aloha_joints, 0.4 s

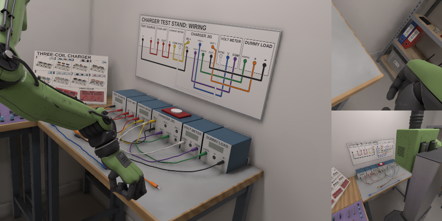R joints -41 47 106 -58 96, 221 -455 60, -2 6 -100, 46 -89 -6, 6, tips 18 32 106, 18 63 108, 6 43 74, -10 40 66. Torso joints 920. Base. Camera -193 -989 536, 67 68 -31, 73 -67 11
[-0.721, 0.815, 1.853, -1.017, 1.680, 0.07, 0.018, 0.032, 0.106, 0.018, 0.063, 0.108, 0.006, 0.043, 0.074, -0.010, 0.040, 0.066, 0.920, 0.000, 0.000, 0.000]

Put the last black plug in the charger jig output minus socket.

[-0.715, 0.811, 1.851, -1.020, 1.674, 0.07, 0.017, 0.031, 0.106, 0.018, 0.063, 0.108, 0.006, 0.043, 0.074, -0.010, 0.041, 0.065, 0.920, 0.003, 0.000, 0.093]
